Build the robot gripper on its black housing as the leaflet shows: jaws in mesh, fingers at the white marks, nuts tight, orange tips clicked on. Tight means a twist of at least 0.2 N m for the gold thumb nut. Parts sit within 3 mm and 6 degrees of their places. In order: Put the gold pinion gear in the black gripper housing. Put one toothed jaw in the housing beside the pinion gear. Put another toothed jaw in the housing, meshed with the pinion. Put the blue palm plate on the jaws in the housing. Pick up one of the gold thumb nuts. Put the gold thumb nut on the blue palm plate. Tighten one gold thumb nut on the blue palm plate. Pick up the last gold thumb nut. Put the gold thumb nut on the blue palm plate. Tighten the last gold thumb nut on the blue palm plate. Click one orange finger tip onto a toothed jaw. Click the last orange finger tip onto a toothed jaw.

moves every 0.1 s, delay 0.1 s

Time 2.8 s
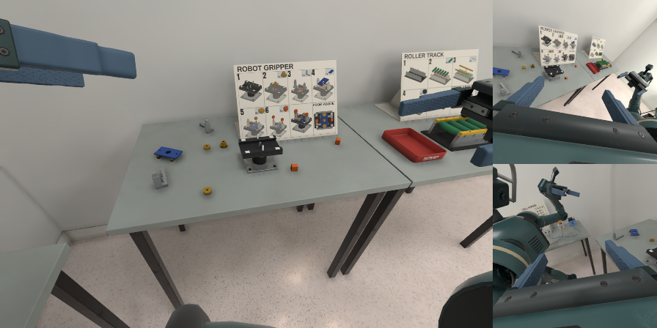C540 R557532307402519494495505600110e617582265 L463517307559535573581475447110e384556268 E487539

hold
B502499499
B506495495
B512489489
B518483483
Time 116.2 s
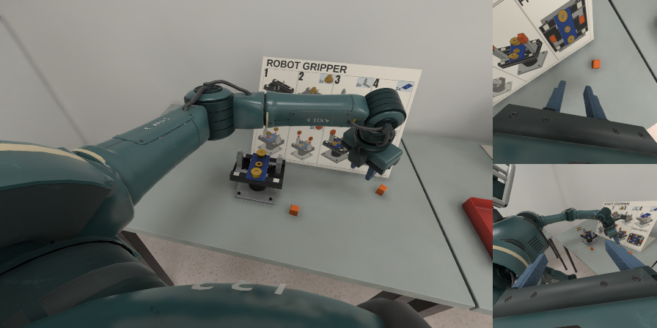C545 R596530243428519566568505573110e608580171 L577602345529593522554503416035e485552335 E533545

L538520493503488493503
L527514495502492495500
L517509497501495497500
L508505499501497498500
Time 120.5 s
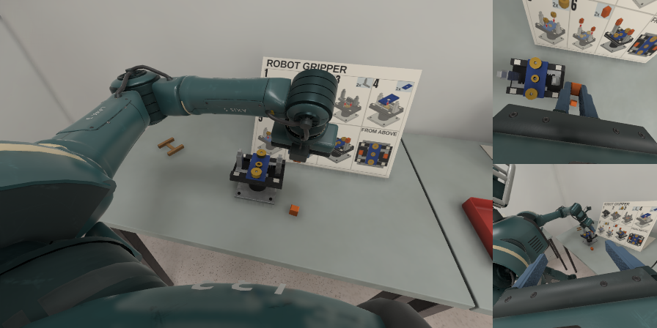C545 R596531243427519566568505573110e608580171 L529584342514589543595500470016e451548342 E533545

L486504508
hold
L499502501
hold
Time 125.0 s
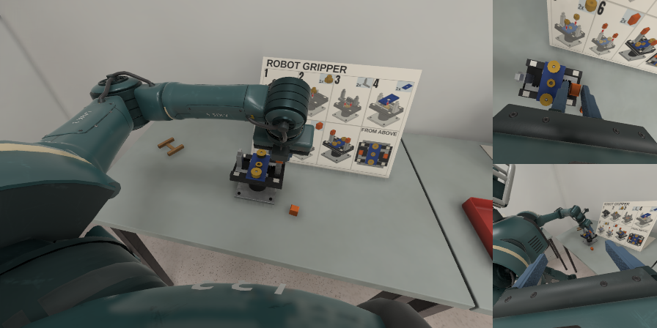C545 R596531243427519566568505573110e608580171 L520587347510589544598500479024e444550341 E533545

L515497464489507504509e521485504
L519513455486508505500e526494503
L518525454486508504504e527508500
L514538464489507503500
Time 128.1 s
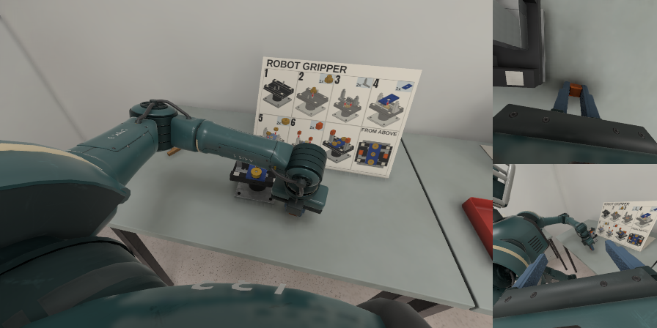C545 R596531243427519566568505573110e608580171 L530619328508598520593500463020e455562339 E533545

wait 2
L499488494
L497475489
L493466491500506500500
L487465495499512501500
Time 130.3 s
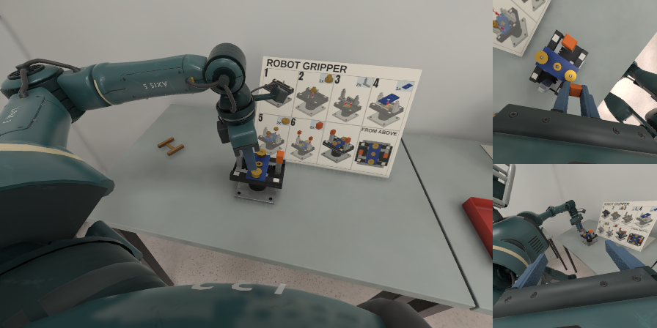C545 R596530243427519566568505573110e608580171 L502585338520598502510500401020e418543333 E533545

L487494526500517501500
L490499522501514501500
L493504515501510500500
L496508509500506500500
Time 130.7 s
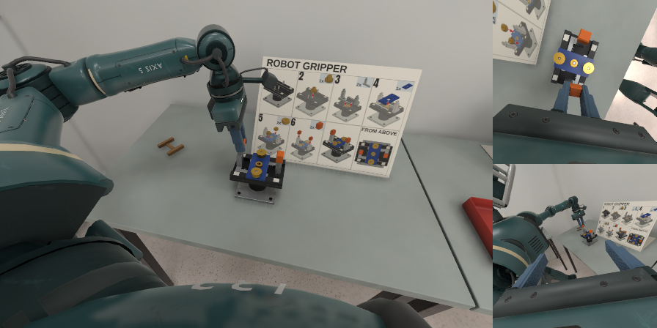C545 R596530243427519566568505573110e608580171 L497582349520598497485500401020e415542332 E533545

L498506504500503500500
hold
hold
hold
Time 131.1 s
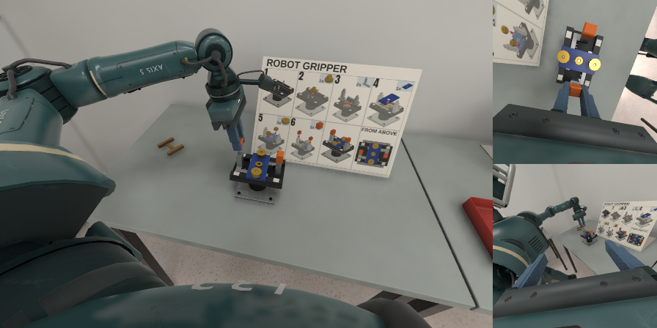C545 R596530243427519566568505573110e608580171 L495584352520598496480500402020e415543331 E533545

hold
L500501500500501500500
L501503499
L502504499500502500500
L502505500
L501505500
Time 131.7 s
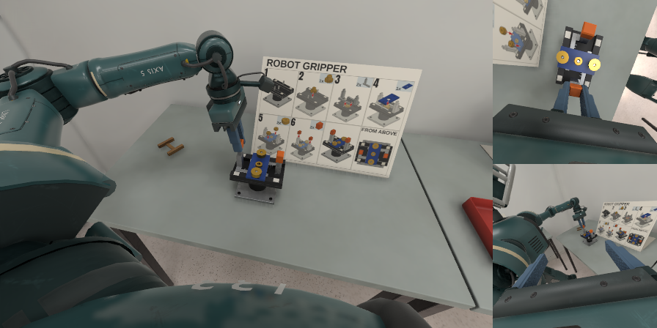C545 R596530243427519566568505573110e608580171 L496585352520598496479500402020e415543331 E533545

L500506500
L500506500
L500506500e498499499
L500506500e498499499
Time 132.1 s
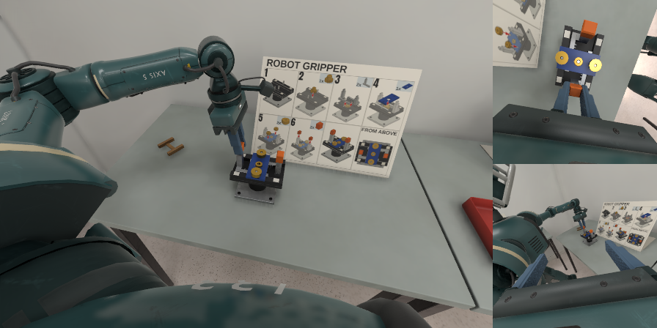C545 R596530243427519566568505573110e608580171 L496588352520598496477500403020e415544331 E533545

L500506500e500499500
L500505500
hold
hold
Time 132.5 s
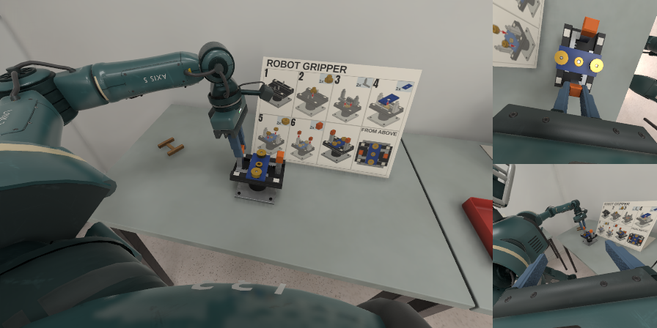C545 R596531243427519566568505573110e608580171 L496590352520598496478500403020e415543331 E533545

L500506500
L500508500
L500510500
L500512500
hold
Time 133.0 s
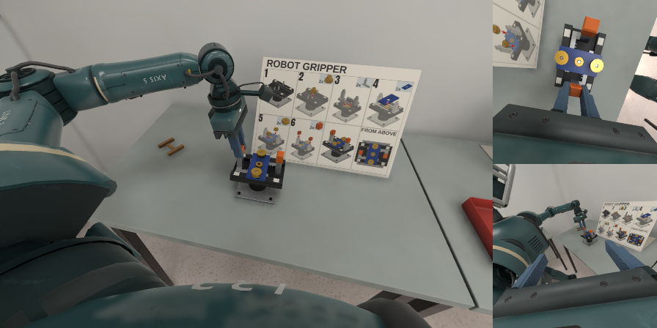C545 R596530243427519566568505573110e608580171 L496590352520598496478501403020e415543332 E533545

hold
L500507499
L500502499
L500499500
L500498500
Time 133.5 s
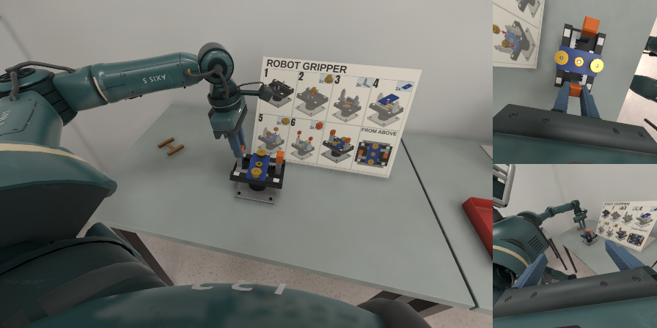C545 R596530243427519566568505573110e608580171 L496590352520598496478500403020e415543331 E533545

hold
L500498500
hold
hold
L500500500
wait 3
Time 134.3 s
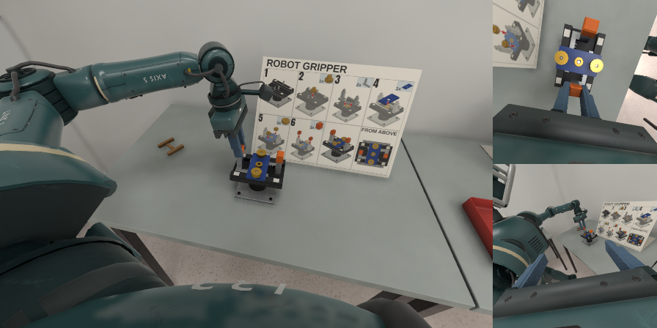C545 R596530243427519566568505573110e608580171 L496590352520598496478500403020e415543331 E533545

L500500500500500500510
L500500500500500500508
hold
hold
hold
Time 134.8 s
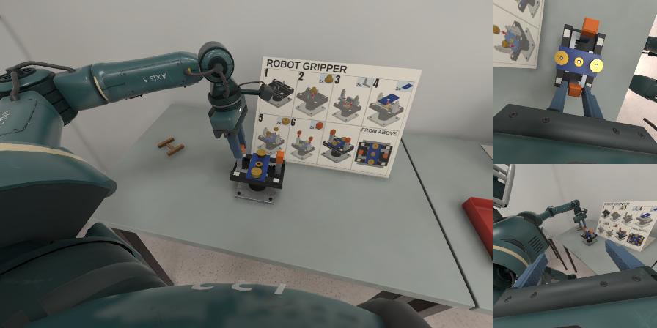C545 R596530243427519566568505573110e608580171 L496590352520598495478500403028e415543331 E533545

hold
L500487500
L498475499500500500506
L489468496
L477468492500500500513
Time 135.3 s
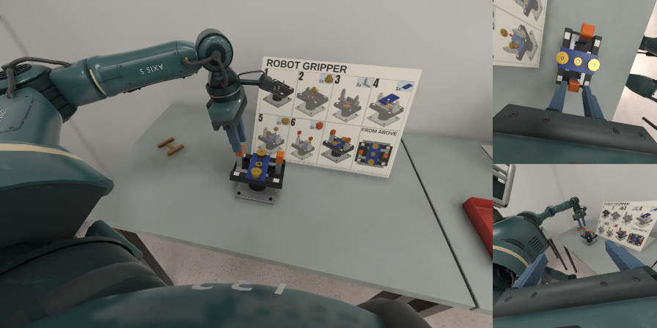C545 R596530243427519566568505573110e608580171 L495583351520598496477500403034e415542331 E533545

L466473489
L459480486500500500509
L456485485
L458486485500500501506
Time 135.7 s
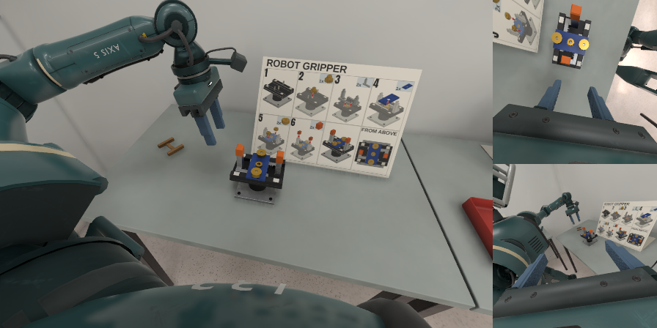C545 R596530243427519566568505573110e608580171 L481572346520598496478501403052e405539324 E533545

L464487487
L471490490
L478493493
L486496495499500500500
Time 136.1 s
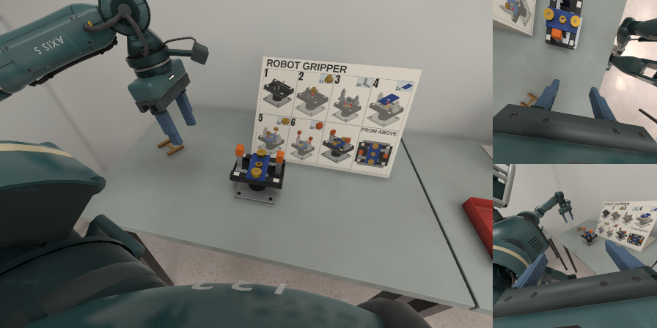C545 R596530243427519566568505573110e608580171 L466567341520598497478501403058e393537312 E533545

L493498498
L498499500499500500503
L500500500
hold
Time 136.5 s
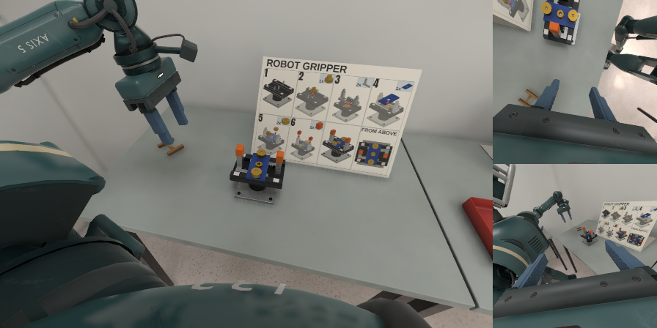C545 R596530243427519566568505573110e608580171 L464567340520598496478500403061e391536309 E533545

hold
hold
hold
hold
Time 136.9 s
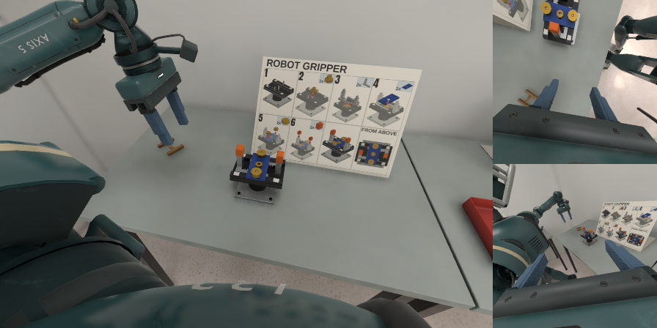C545 R596530243427519566568505573110e608580171 L464567340520598495478500403061e391536309 E533545

hold
hold
hold
hold
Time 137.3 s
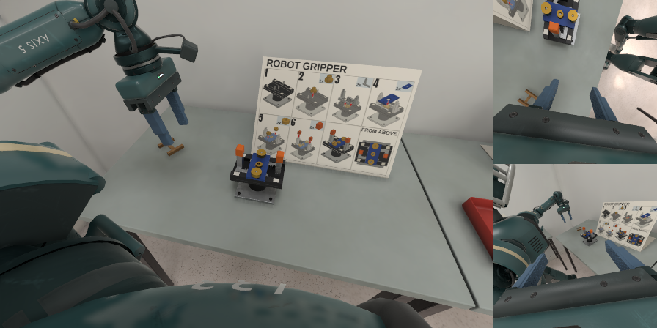C545 R596530243427519566568505573110e608580171 L464567340520598495478500403061e391536309 E533545

done
